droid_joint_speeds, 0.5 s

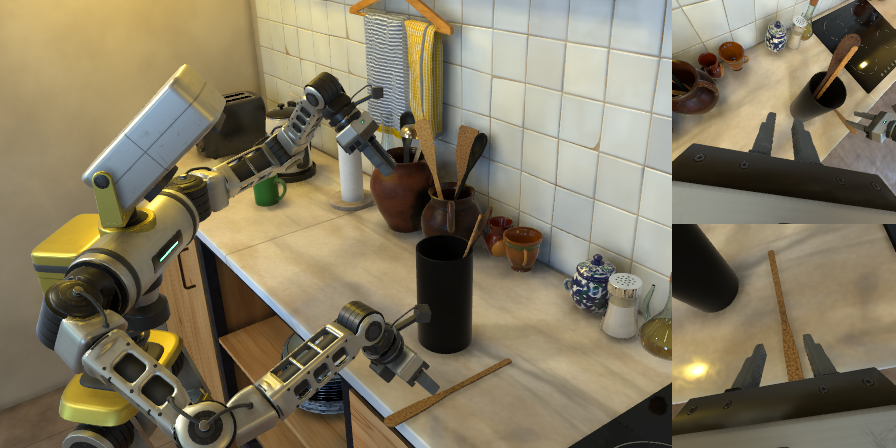R joints 62 22 -58 84 -122 71 6, 578 -25 62, 40 41 -82, 71 -71 -1, 52. L joints 90 66 -46 109 82 -98 35, 471 318 330, 64 -9 -77, -8 -100 4, 24. Torso joints 432. Camera 706 -995 863, -24 87 -44, 97 23 -7

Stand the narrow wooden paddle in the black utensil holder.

[-0.02, -0.01, -0.02, -0.03, -0.01, -0.03, -0.03, 0.52, 0.00, 0.00, 0.00, 0.00, 0.00, 0.00, 0.00, 0.79, 0.000]
